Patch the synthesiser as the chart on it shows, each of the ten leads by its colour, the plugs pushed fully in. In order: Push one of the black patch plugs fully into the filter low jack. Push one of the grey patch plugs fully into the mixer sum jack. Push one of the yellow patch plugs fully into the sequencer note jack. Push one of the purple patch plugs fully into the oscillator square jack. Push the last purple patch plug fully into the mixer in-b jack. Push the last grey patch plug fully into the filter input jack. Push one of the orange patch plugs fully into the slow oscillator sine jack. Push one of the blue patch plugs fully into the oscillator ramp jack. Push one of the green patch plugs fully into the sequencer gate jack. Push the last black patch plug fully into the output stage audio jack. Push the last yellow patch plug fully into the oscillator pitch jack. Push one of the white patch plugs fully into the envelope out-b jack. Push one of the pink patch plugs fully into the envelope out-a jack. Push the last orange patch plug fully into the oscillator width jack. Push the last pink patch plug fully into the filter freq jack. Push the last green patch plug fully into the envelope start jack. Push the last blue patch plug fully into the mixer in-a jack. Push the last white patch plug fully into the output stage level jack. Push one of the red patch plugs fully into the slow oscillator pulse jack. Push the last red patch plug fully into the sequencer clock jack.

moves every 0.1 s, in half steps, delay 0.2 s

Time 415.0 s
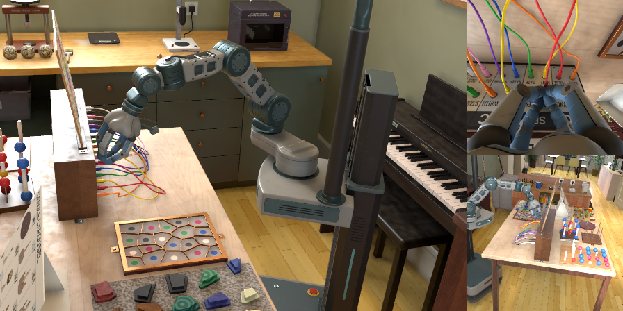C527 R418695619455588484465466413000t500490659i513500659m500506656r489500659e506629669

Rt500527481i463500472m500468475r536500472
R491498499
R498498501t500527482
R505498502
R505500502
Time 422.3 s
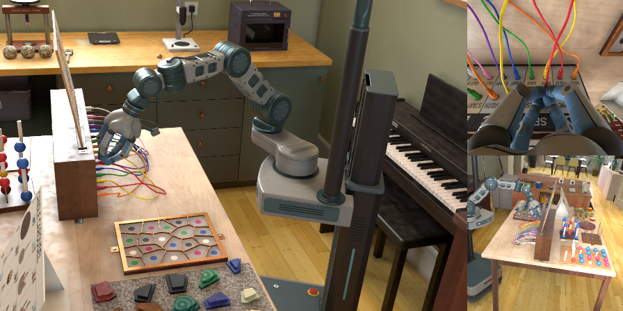C527 R418696620454588486461466415000t500490659i512500658m500505656r489500658e507630668

R501492502
R497492499
R495496498t500518489i476500485m500481488r525500484
R492500496t500515492i481500489m500486492r520500489
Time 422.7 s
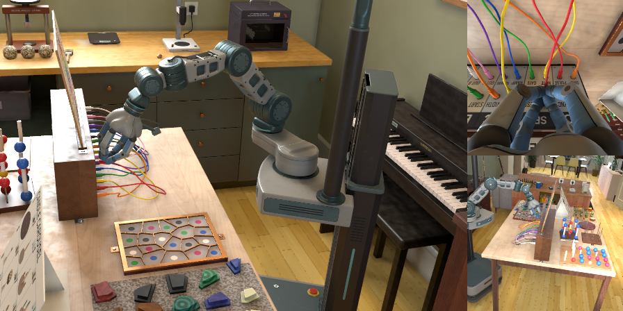C527 R418695620454588486461466415000t500490659i512500658m500505656r489500659e508629669

R491500499t500516491i479500488m500484490r522500487
R491498499t500519489i475500485m500481487r525500484
R489498500t500521487i472500482m500478484r529500481
Rt500523486i468500479m500475482r532500478
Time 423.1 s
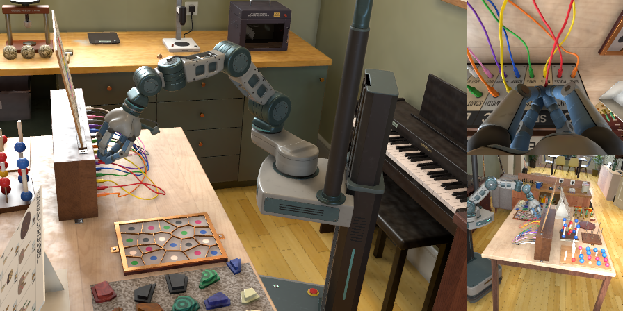C527 R418694619454588486461466414000t500490659i513500659m500506656r488500659e507629668

Rt500525484i466500476m500472479r534500475
Rt500527482i463500473m500469476r537500472
hold
Rm500470476
hold
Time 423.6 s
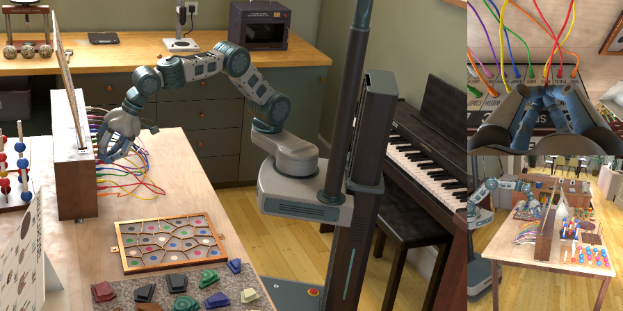C527 R418694619455588486461466414000t500490659i513500659m500505656r489500659e506630668

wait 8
R510496505
R532490512
R564480520t500525484i466500476m500473479r534500475
R583472520t500519489i474500484m500480487r526500483
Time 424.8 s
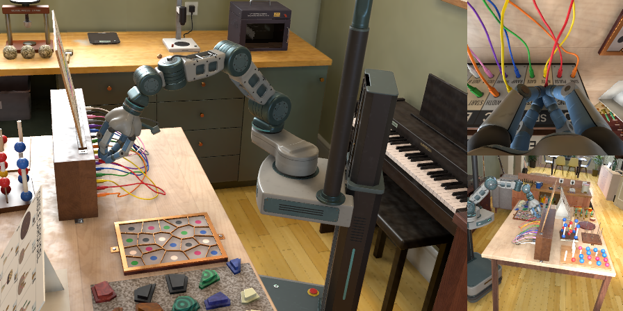C527 R419694620454588486461466414000t500490659i513500659m500505656r489500659e507629668

R589488507500492500500t500516491i479500488m500485491r521500487
R585516489502484499500t500518489i475500485m500482488r525500484
R570546471502478499500t500517490i477500486m500483489r524500486e539498508
R557564457499474498500t500515492i480500489m500486492r520500489
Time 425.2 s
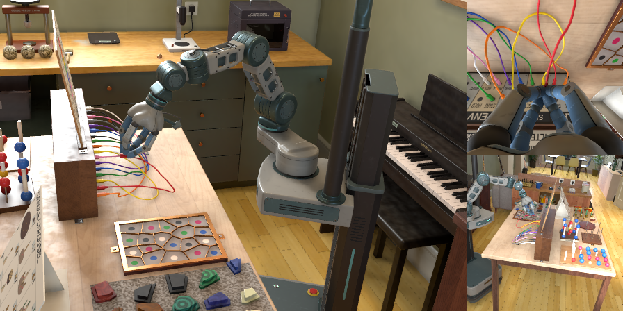C527 R436691622454587484465465413000t500490659i513500659m500505656r488500659e520622675

R547576454499472498500t500516491i479500487m500484490r522500487
R539580455499474498500t500518489i475500485m500481488r526500484
R534586458499476498500t500521488i472500482m500478485r529500481
R529586467500480500500t500523486i469500479m500475482r532500478
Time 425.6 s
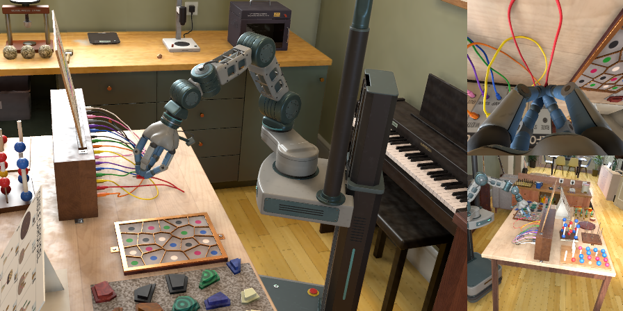C527 R448705613458587476481466408000t500490659i513500659m500505656r488500659e526623675

R519570481500488500500t500525484i466500476m500472479r535500475
R509548490t500527482i463500473m500470476r537500472
R502528499
R500516500t500522486i470500480m500476483r530500479
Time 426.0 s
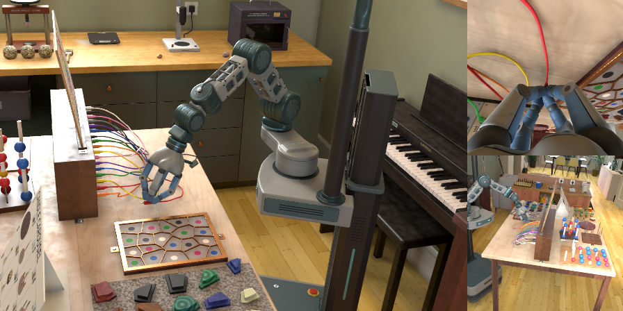C527 R453721607461588471492466406000t500490659i513500659m500505656r489500659e523627670

Rt500518489i475500485m500482488r525500484
R500502500t500517490i477500486m500484489r523500485
Rt500515492i480500489m500487492r520500488
hold
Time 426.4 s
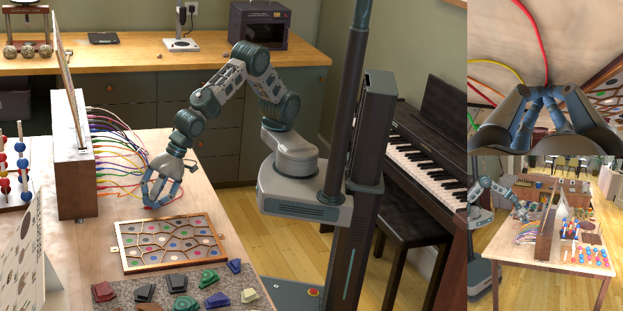C527 R453724607461587471492466406000t500490659i513500658m500505656r489500659e521628669

Rt500514492i481500489
Rt500507494i488500492m500495495r512500492
Rt500494498i502500497m500509500r497500497
Rt500486499i512500499m500520502r487500499
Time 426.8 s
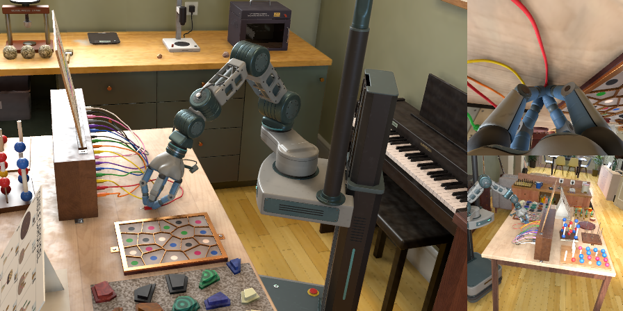C527 R453724607461588471492466406000t500490659i513500658m500505656r488500659e521628669

Rt500484500i513500500m500520503r487500500
Rm500513502r490500500
Rt500496500r495500500
Rm500502500
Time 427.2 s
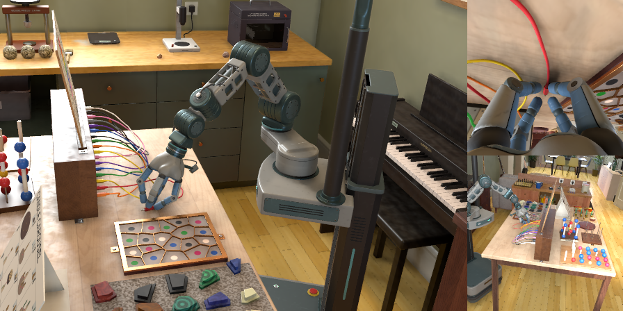C527 R453724607461588471492466406028t500475658i523500657m500523657r477500658e521628669

hold
hold
hold
R500498500
